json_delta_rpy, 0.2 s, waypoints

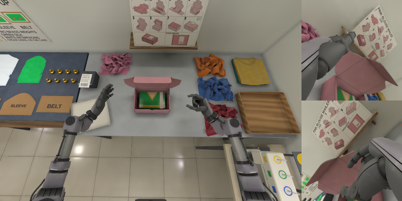R 462 -220 1009, 21 98 0, 98 -21 0, 25, tips 15 19 124, 23 74 126, 5 43 74, -11 40 66, -27 37 59. L 469 206 1010, 18 -98 0, -98 -18 0, 31, tips 61 -100 77, 30 -141 99, 5 -150 105, -19 -138 104, -42 -113 94. Base. Head 0 69. Camera 216 0 1654, 36 0 -93, 0 -100 0

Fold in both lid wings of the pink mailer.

{"right": {"position": {"x": -0.1, "y": 0.4, "z": 0.3}, "rotation": {"roll": -0.3, "pitch": -0.3, "yaw": 0.0}, "grip": 0.27, "thumb": {"thumb_x": 0.1, "thumb_y": -0.2, "thumb_z": 0.0}, "index": {"index_x": 0.1, "index_y": 0.5, "index_z": 0.0}, "middle": {"middle_x": 0.0, "middle_y": 0.1, "middle_z": -0.3}, "ring": {"ring_x": 0.0, "ring_y": 0.0, "ring_z": 0.1}, "little": {"little_x": -0.1, "little_y": 0.4, "little_z": -0.2}}, "left": {"position": {"x": -0.4, "y": -0.8, "z": 0.2}, "rotation": {"roll": 0.1, "pitch": -0.3, "yaw": 0.2}, "grip": 0.31, "thumb": {"thumb_x": -5.1, "thumb_y": -3.3, "thumb_z": -2.1}, "index": {"index_x": 0.4, "index_y": -2.3, "index_z": -2.2}, "middle": {"middle_x": 0.0, "middle_y": -2.0, "middle_z": -2.1}, "ring": {"ring_x": -1.1, "ring_y": -5.6, "ring_z": -6.0}, "little": {"little_x": -1.2, "little_y": -7.1, "little_z": -5.7}}, "base": {"forward": 0.0, "left": -0.1, "turn_left": 0.0}, "head": {"pan": -0.1, "tilt": 0.0}}
